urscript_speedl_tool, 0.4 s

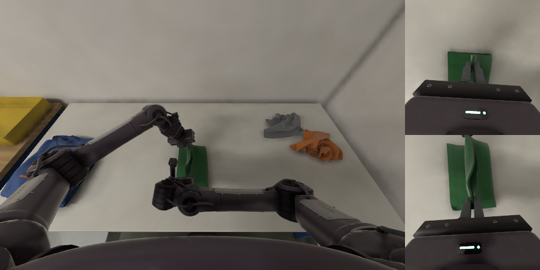R -66 628 249, 20 82 54, 97 -24 0, 6. L -68 628 428, 25 93 26, 97 -26 1, 7. Base. Head 0 52. Camera 1509, 0 79 61, 100 0 0

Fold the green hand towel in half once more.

speedl(in_tool([-0.022, -0.067, 0.033, -0.30, 0.02, -0.18]), a=5) # right
rq_move(243) # right
speedl(in_tool([-0.014, -0.067, 0.035, -0.40, 0.01, -0.08]), a=5) # left
rq_move(245) # left
set_base([0.000, 0.000, 0.000])
set_head([0.00, 0.00])
